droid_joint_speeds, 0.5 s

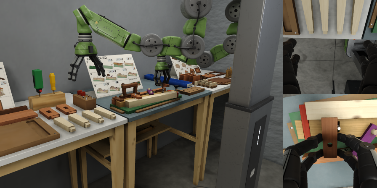R joints -16 0 46 64 117 155 49, 479 -70 101, -12 2 -99, 13 99 0, 22, tips 18 -19 147, 18 20 147, -18 20 146, -18 -19 146. L joints 45 2 78 39 75 -165 120, 408 528 244, 0 0 -100, 0 -100 0, 126, tips 18 74 147, 18 -74 147, -18 -74 147, -18 74 147. Torso joints 821. Base. Camera -467 1020 436, 70 -66 -27, -69 -73 1

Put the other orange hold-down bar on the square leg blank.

[-0.02, -0.02, 0.00, 0.02, 0.00, 0.01, 0.02, 0.94, 0.000, 0.000, 0.000, 0.000, 0.000, 0.000, 0.000, 0.000, 0.000, 0.000, 0.000, 0.000, 0.00, 0.00, 0.00, 0.00, 0.00, 0.00, 0.00, 0.00, 0.000, 0.000, 0.000, 0.000, 0.000, 0.000, 0.000, 0.000, 0.000, 0.000, 0.000, 0.000, 0.000, 0.000, 0.000, 0.000]
